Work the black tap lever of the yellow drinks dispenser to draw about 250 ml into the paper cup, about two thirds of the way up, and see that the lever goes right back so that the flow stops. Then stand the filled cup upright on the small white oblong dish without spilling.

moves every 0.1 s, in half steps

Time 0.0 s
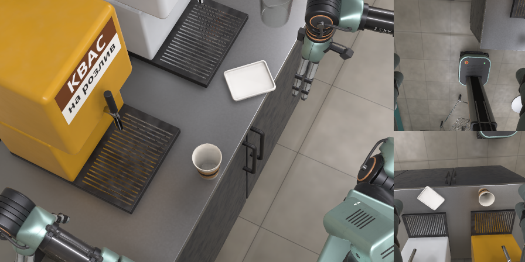C563 R546836458500600500453500412126t500425646i512574647m488574647e622793437 L396836351500600500547500588126t500575645i512426647m488426647e463804315

R503498497 L503500495
R501500496
R497504497500500502500
R489510495497500503500
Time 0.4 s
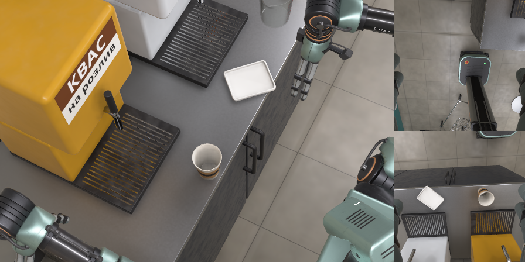C563 R545837458499600499453499412126t500425646i512574647m488574647e622794437 L396836351500600500547500588126t500575645i512426647m488426647e462804315

R481518495495498505500
R473528493493498504500
R467536492492498508500
R459544490489498510500
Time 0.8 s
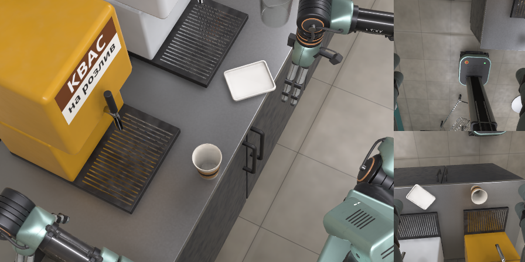C563 R539843457495600493454492411126t500425646i512574647m488574647e619795440 L396836351500600500547500588126t500575645i512426647m488426647e462805315

R452552486485500513500
R448558483482500514500
R445564479482502516500
R444570476480504516500
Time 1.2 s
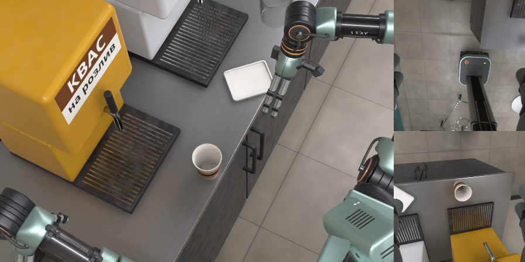C563 R527856453485597481455476414126t500425646i512574647m488574647e615799446 L396836351500600500547500588126t500575645i512426647m488426647e462805315

R442576469477506517500
R441578465474510521500
R439582461470514522500
R440584457466518523500
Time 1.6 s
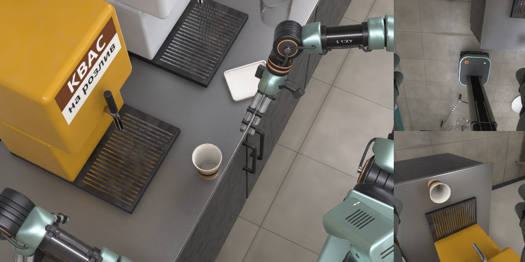C563 R514873446471588464454454425126t500425646i512574647m488574647e610808454 L396836351500600500547500588126t500575645i512426647m488426647e462804315

R441580453461522524500
R444566452457528527500
R449542457454530528500
R455522465452530528500
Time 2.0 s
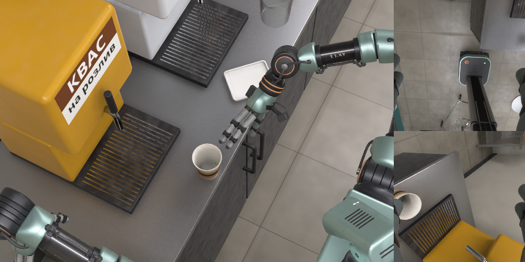C563 R501885437447566447453425454126t500425646i512574647m488574647e609824460 L396836351500600500547500588126t500575645i512426647m488426647e462804315

R459512474453532526500
R463508485453534524500e523606499
R465508492451538523500e525616490 Le500500500
R469508501452540519500e523608483
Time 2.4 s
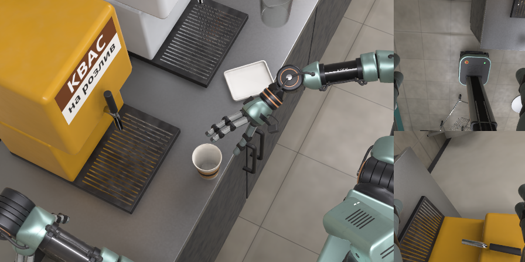C563 R492887435424536445460408495126t500425646i512574647m488574647e613846460 L396836351500600500547500588126t500575645i512426647m488426647e462804315

R475512508451540515500e523600475
R482516514452540513500e522600466 Le498506501
R485522521450542511500e522600458
R492530525453542507500e522592452
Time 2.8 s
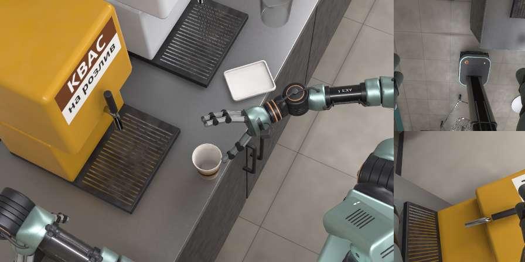C563 R487891439408511463473412538126t500425646i512574647m488574647e618866453 L396836351500600500547500588126t500575645i512426647m488426647e462804315

R498538526452544505500
R504544526454542501500
R508552527453542499500
R513556524455540497500
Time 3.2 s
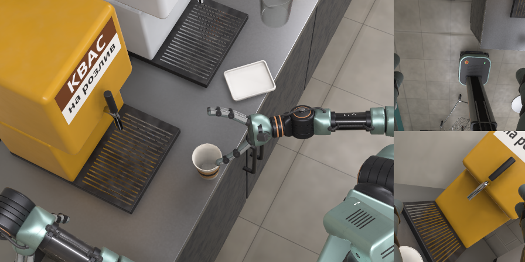C563 R487901446401502490491431572126t500425646i512574647m488574647e622884441 L396836351500600500547500588126t500575645i512426647m488426647e462804315

R518562519456538496500
R521564513458534494500
R525568508457534492500
R526566504459530490500
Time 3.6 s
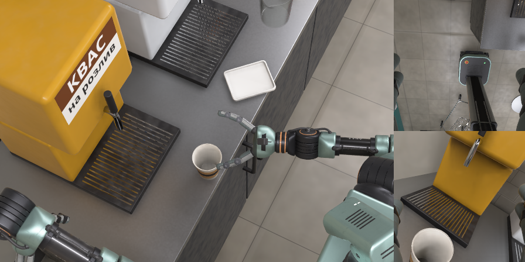C563 R491916450401508514509456589126t500425646i512574647m488574647e625896426 L396836351500600500547500588126t500575645i512426647m488426647e462804315

R527566498461528491500
R529564492465526492500
R528560488467522492500
R526554486471520491500
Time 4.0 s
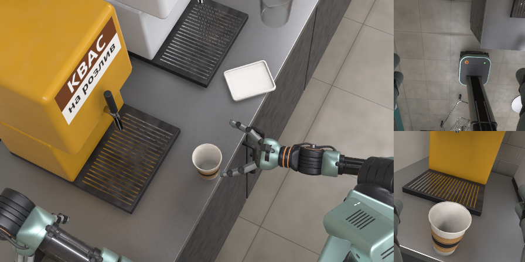C563 R496930449406518528524479595126t500425646i512574647m488574647e626903412 L396836351500600500547500588126t500575645i512426647m488426647e462805315

R524550485471518491500
R523544483475516492500
R518536484479512495500
R516532483482510496500
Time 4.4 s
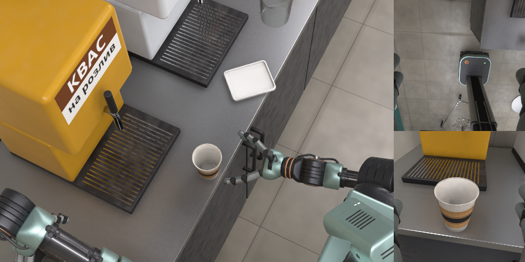C563 R500939446410528534533494594126t500425646i512574647m488574647e627906402 L396836351500600500547500588126t500575645i512426647m488426647e462805315

R513524487485508494500
R511516490489506495500
R508510494492504498500
R505504495
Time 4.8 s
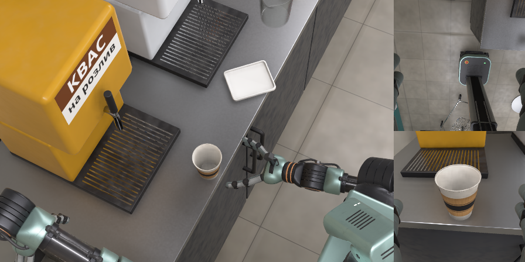C563 R502943444412533535537500593126t500425646i512574647m488574647e626907398 L396836351500600500547500588126t500575645i512426647m488426647e462805315

hold
hold
R502498499
hold
hold
hold
R503496497
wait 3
R491510504t500507500i500493500m500493500
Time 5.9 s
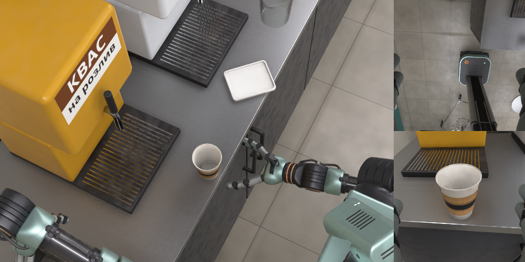C563 R502943444412533535537500593126t500425646i512574647m488574647e627907398 L396836351500600500547500588126t500575645i512426647m488426647e462805315

R477526509t500512500i500488500m500488500
R461540515t500511500i500489500m500489500
R450548519t500509499i500490499m500490499
R446542520t500507500i500496500m500496500
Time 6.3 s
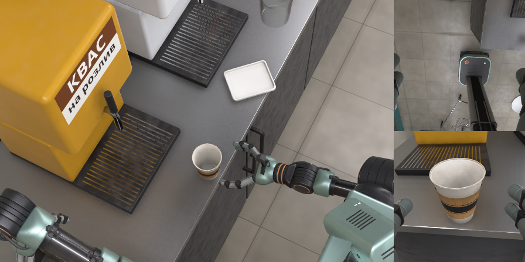C563 R494951447412533535537500593105t500438646i512560647m488560647e616913395 L396836351500600500547500588126t500575645i512426647m488426647e462805315

R448532518t500506500i500496500m500496500
R450524519t500498500i500497500m500497500
R452518519t500508502i500488501m500488501
R459512515t500501500i500498500m500498500
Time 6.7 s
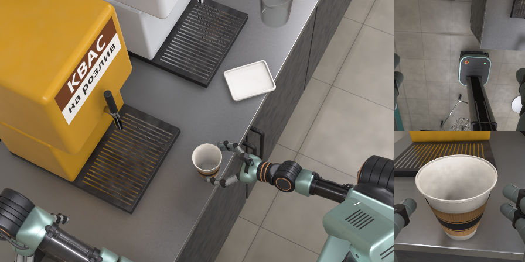C563 R483957451412533535537500593095t500442646i512554647m488554647e603918395 L396836351500600500547500588126t500575645i512426647m488426647e462804315

R469506511t500509500i500494500m500494500
R485502505t500499498i500504499m500504499
Rt500498499
hold
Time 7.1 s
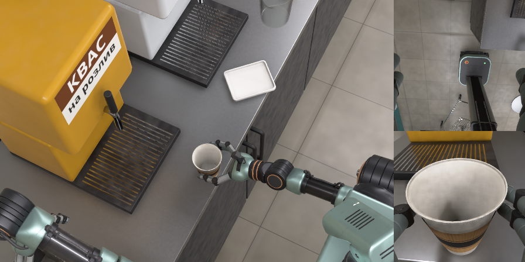C563 R479958453412533535537500593090t500446646i512553647m488553647e598919396 L396836351500600500547500588126t500575645i512426647m488426647e462804315

R502498499
Rt500506500i500495500m500495500
Rt500507500i500489500m500489500
Ri500494500m500494500
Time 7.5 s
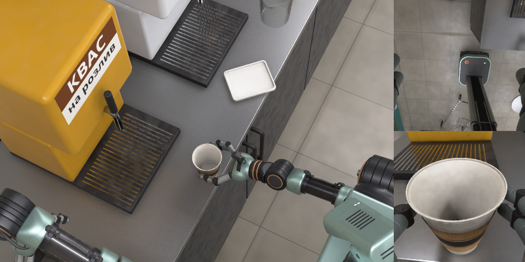C563 R479958453412533535537500593084t500449646i512550646m488550646e598919396 L396836351500600500547500588126t500575645i512426647m488426647e462804315

Rt500502500i500495500m500495500
Ri500497500m500497500
Rt500501500
Rt500503500
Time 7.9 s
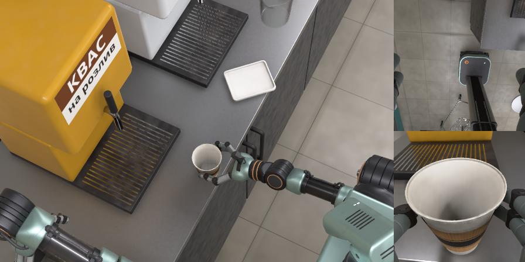C563 R479958453412533535537500593078t500450645i512546646m488545646e598919396 L396836351500600500547500588126t500575645i512426647m488426647e462804315

Rt500502500m500498500
Rt500505500i500495500m500496500
Rt500509500i500492500m500493500
R502494499
R502480500t500510500i500491500m500492500
R500460500i500491500
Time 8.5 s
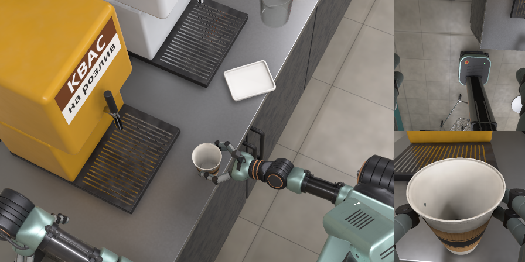C563 R479956453412533535537500593073t500453646i512544647m488542647e599919396 L396836351500600500547500588126t500575645i512426647m488426647e462804315

R490440500
R475434502m500494500
R449444508500502500500t500507500i500494500m500496500
R425462513t500505500i500496500m500498500
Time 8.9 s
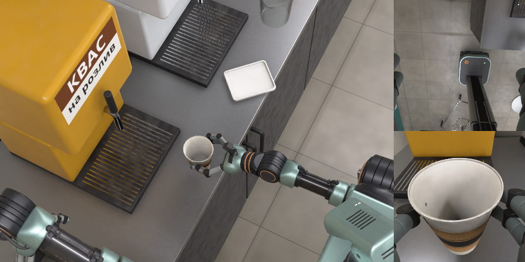C563 R471944454413533536538500593071t500453646i512542647m488541647e595920397 L396836351500600500547500588126t500575645i512426647m488426647e462804315

R408482515500504500500t500503500i500497500 L503500497
R397492516t500502500i500498500m500499500
R393498516500504500500t500501500
R395496516i500499500m500500499
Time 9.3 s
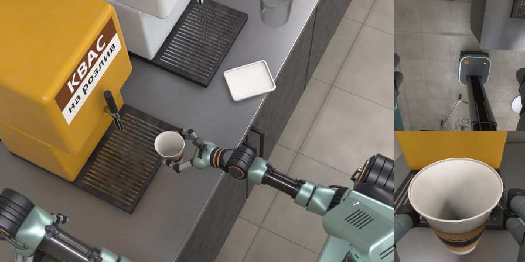C563 R449944458413533538540500592072t500453646i512543647m488541647e573921398 L395836351500600500547500588126t500575645i512426647m488426647e462804315

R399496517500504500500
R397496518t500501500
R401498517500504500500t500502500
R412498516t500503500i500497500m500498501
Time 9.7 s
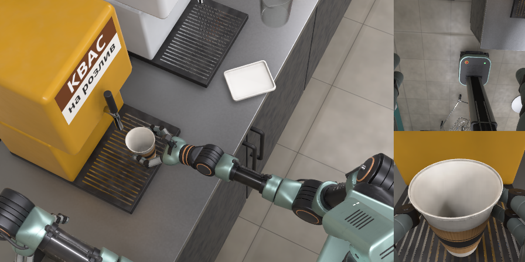C563 R428944462414533540542500591072t500453646i512543647m488541646e551914402 L396836351500600500547500588126t500575645i512426647m488426647e463804315

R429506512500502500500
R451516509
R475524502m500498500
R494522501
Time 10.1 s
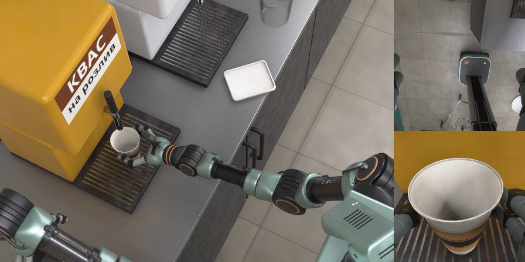C563 R418948464414533540542500591072t500453646i512543647m488541647e538906406 L395836351500600500547500588126t500575645i512426647m488426647e463804315

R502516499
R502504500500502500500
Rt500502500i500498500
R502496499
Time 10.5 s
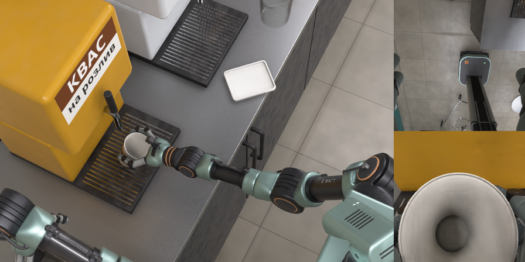C563 R418949464415533541543500590067t500455646i512540647m488540647e536905407 L396836351500600500547500588126t500575645i512426647m488426647e463804315

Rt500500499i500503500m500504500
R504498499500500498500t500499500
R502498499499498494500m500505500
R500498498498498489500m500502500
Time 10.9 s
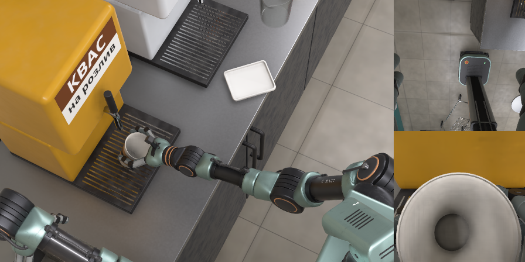C563 R418949464416536540542499591072t500454646i512543647m488544647e536905407 L396836351500600500547500588126t500575645i512426647m488426647e463804315

R498496500499498485500t500501500
R498496500500498482500t500501500
R496498501499496477500
R496500501498496475500
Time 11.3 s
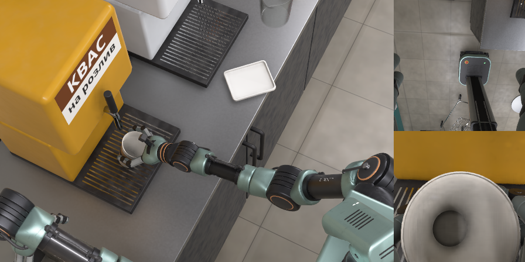C563 R417950464421548538540494591072t500455646i512543647m488544647e534902408 L396836351500600500547500588126t500575645i512426647m488426647e463804315

R496502499498496475500
R496502499500496475500
R496504499500496475500
R498504500499496477500
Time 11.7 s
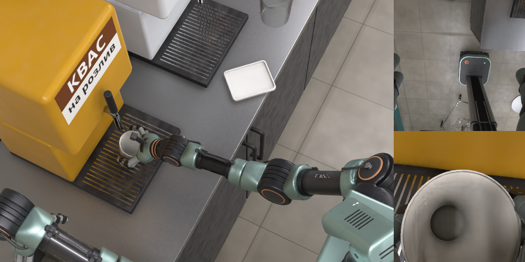C563 R415952464429561535536488593072t500455646i512544647m488544647e528897410 L396836351500600500547500588126t500575645i512426647m488426647e463804315

R499504498498498481500
R500502498499498485500
R502502499
hold
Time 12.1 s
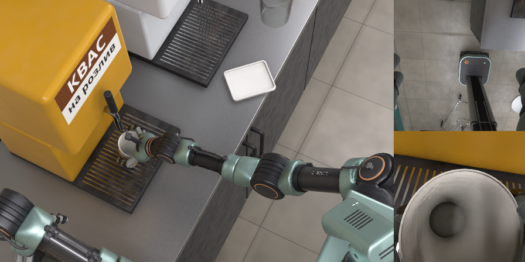C563 R415953464434567534533485593073t500454646i512544647m488544647e523891412 L395836351500600500547500588126t500575645i512426647m488426647e463804315

Rm500499500
Rt500502500
Rt500497500i500505500m500504500
R505496497t500486499i500515499m500515499
R505496497500502502500t500478499i500523499m500524499
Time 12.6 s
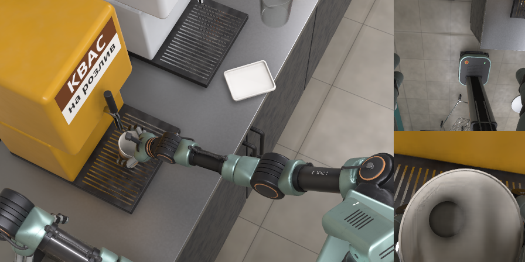C563 R415953464434567534533485593081t500450646i512549647m488549647e523891412 L396836351500600500547500588126t500575645i512426647m488426647e463804315

R503494495497502505500t500484499i500515499m500518499
R504492493496504509500t500492500i500506500m500507500
R504492493495504511500t500499500m500499500
R504494491495506513500t500501500
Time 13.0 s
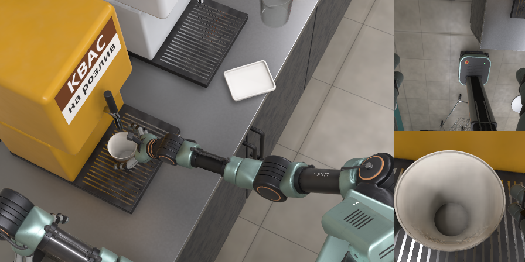C563 R415952463432565534536490593112t500435645i512564646m488565646e525894411 L395836351500600500547500588126t500575645i512426647m488426647e463804315

R502492492494506515500t500501500
R504494491492506515500
R502492492495506513500
R503494495495506511500
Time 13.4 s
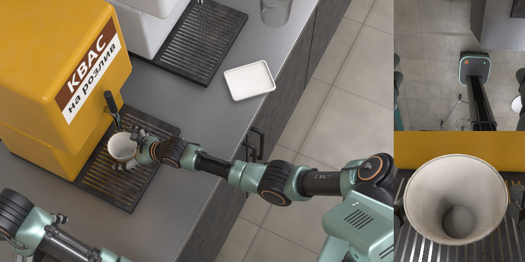C563 R415951462427559535541497591111t500436645i512563647m488564646e528897409 L396836351500600500547500588126t500575645i512426647m488426647e463804315

hold
hold
R502498499500500502500
hold
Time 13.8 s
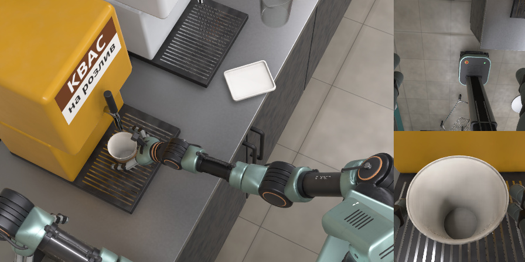C563 R415951462426557535543500590111t500436645i512563647m488563646e529898408 L396836351500600500547500588126t500575645i512426647m488426647e463804315

hold
R519492490t500504500i500496500m500495500
R537486482t500512500i500488500m500487500
R558480471i500488500m500487500
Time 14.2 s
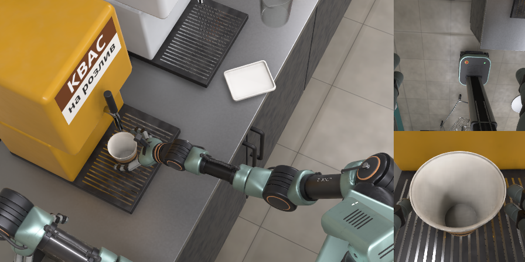C563 R418950460426557535543500590101t500440645i512559647m488558646e533902406 L395836351500600500547500588126t500575645i512426647m488426647e463804315

R567470469500500500500t500509500i500488500m500487500
R567454471t500505500i500488500m500487500
R555434478500500498500t500504500i500488500m500487500
R532416487499500496500t500506500i500488500m500488500
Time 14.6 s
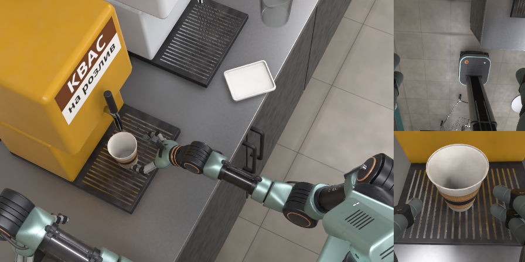C563 R431941454426558535543500590076t500449645i512544647m488542646e545912398 L396835351500600500547500588126t500575645i512426647m488426647e463804315

R511404498497502495500t500508500i500488500m500488500
R497394505t500509500i500494500m500495500
R494390507499502496500t500509500i500495500m500495500
R494390507497500495500t500512500i500496500
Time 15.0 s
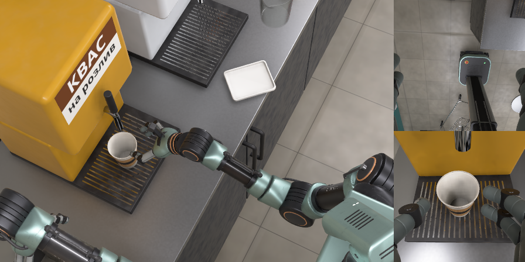C563 R431921455428560535544500590057t500459645i512534647m488533646e541910399 L395836351500600500547500588126t500575645i512426647m488426647e462804315

R494388507497500495500t500502500i500497500
R496388507497500495500t500504499i500494499m500494499
R496392507499502496500t500501500i500499500m500500501
R494392507499502496500t500505500i500498500m500499500
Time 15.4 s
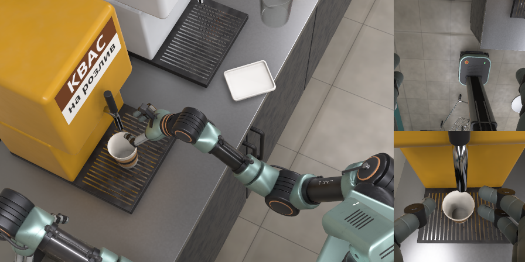C563 R430898456431563534544500590047t500465645i512529646m488529646e531902405 L396836351500600500547500588126t500575645i512426647m488426647e463804315

R494388507497502495500t500502500i500501500m500502500
R494392507497500495500i500499500m500499500
R496398507499500496500t500501500i500501500m500501500
R499412506499500498500
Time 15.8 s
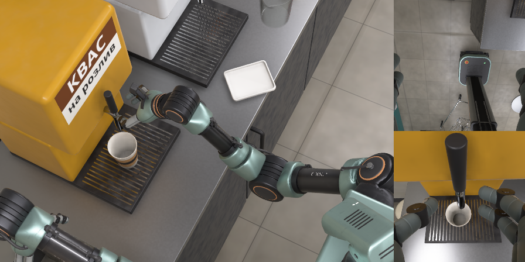C563 R428876458433566533544500590045t500467645i512530646m488530647e521889411 L395836351500600500547500588126t500575645i512426647m488426647e463804315

R499432504499502498500
R500454502
R500476500
hold
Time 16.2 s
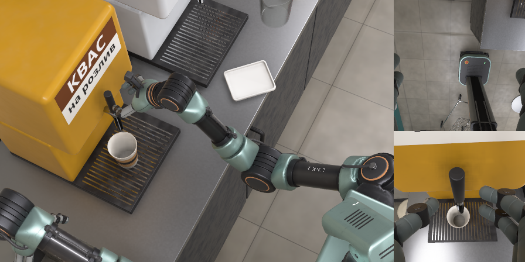C563 R427866459434567534545500589045t500468645i512530646m488530647e517882413 L396836351500600500547500588126t500575645i512426647m488426647e463804315

hold
R504498499
hold
R502500500t500503500i500496500m500496500
R491512504t500504500i500495500m500495500
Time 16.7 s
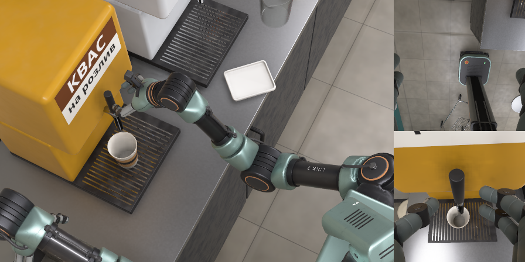C563 R427866459434567534545500589044t500468645i512530646m488530647e517882413 L396836351500600500547500588126t500575645i512426647m488426647e463804315

R477524509m500495500
R468534515t500504500i500495500m500495500
R465536516t500504500i500497500m500497500
R470532513t500501500i500501500m500500501
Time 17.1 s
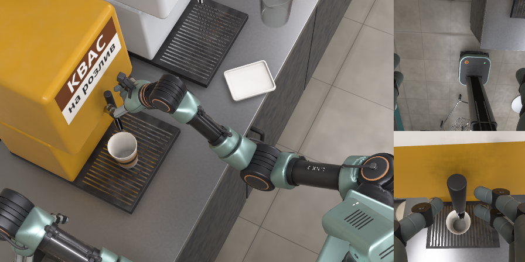C563 R421873462434567534545500589033t500473645i512524646m488524646e517881414 L395836351500600500547500588126t500575645i512426647m488426647e463804315

R479520509t500503500i500498500m500497500
R491510504i500499500m500499500
Rt500502500i500498500m500497499
R504498499m500501500
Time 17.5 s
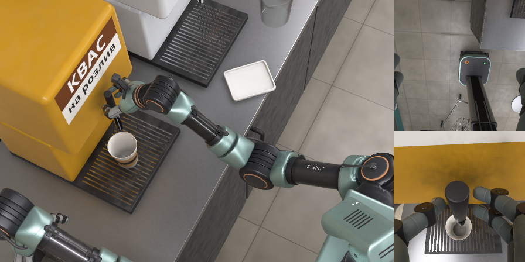C563 R418876463434567534545500589029t500476645i512523646m488522647e517880414 L395836351500600500547500588126t500575645i512426647m488426647e463804315

Rm500501500
Rt500503500i500496500m500496500
Rt500504500
Ri500495500m500495500
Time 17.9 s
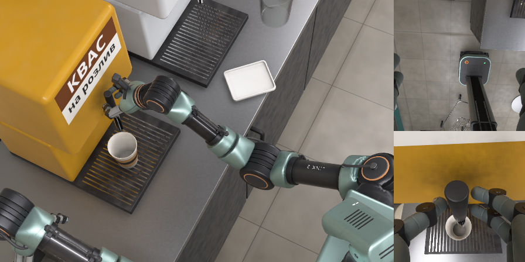C563 R418876463434567534545500589025t500478645i512520646m488520647e517880414 L395836351500600500547500588126t500575645i512426647m488426647e463804315

Rt500504500i500495500m500495500
Rt500504500i500496500m500495500
Rt500499500i500495500m500495500
Rt500498500i500495500m500498500
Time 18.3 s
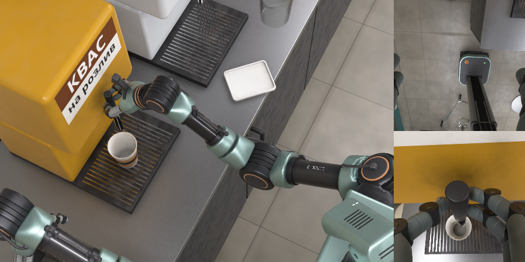C563 R418876463434567534545500589018t500480645i512516647m488516647e517880414 L395836351500600500547500588126t500575645i512426647m488426647e463804315

Rt500501500i500499500
Rt500507498i500497498m500496498
Rt500511497i500494497m500493497
Rt500512496i500492497m500492497
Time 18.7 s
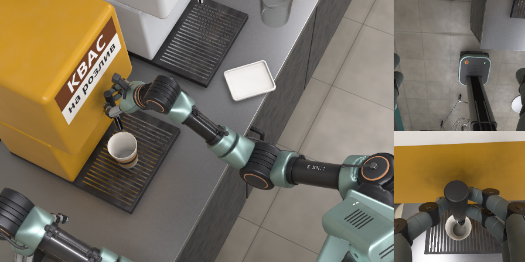C563 R418876463434567534545500589016t500481645i512514646m488514646e517880414 L395836351500600500547500588126t500575645i512426647m488426647e463804315

R507498498503500505500m500492497
R510500494505500512500t500511496i500492497m500491497
R516502492510500519500
R521504489513500524500i500491497
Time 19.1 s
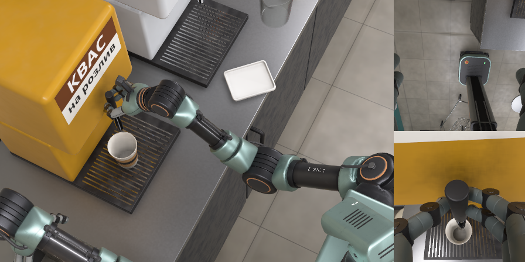C563 R419876463429561536545500589015t500482645i512514646m488514646e519886412 L395836351500600500547500588126t500575645i512426647m488426647e463804315

R524506487516500528500t500512496m500490497
R521508489517500531500
R521508489517500533500
R521510489517500531500t500512495i500491496
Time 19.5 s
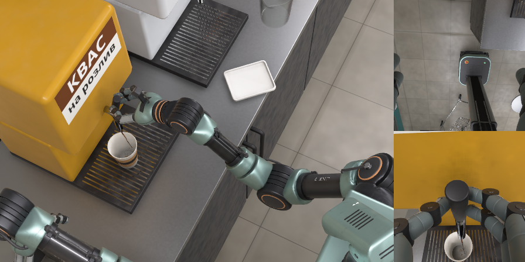C563 R423877461418540542545499589015t500482645i512514646m488514647e529899406 L396836351500600500547500588126t500575645i512426647m488426647e463804315

R519510490516500528500
R516508492513500524500
R512506493508500518500
R509504496505500512500
